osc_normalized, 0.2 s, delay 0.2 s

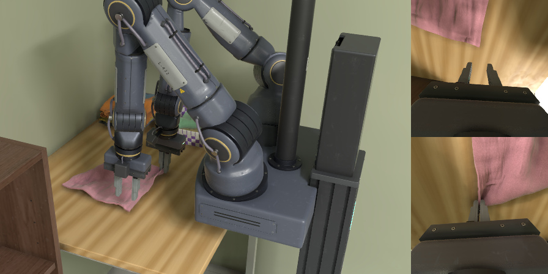R 353 -72 21, 7 0 -100, 100 0 7, 3. L 343 180 89, 8 0 -100, -99 -8 -8, 35. Base. Camera -228 1159 866, 30 -83 -48, -93 -36 3

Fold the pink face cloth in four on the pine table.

[0.000, 0.000, 0.000, 0.000, 0.000, 0.000, 1.00, 0.021, -0.059, -0.115, -0.008, -0.008, -0.034, 0.37, 0.000, 0.000, 0.000]
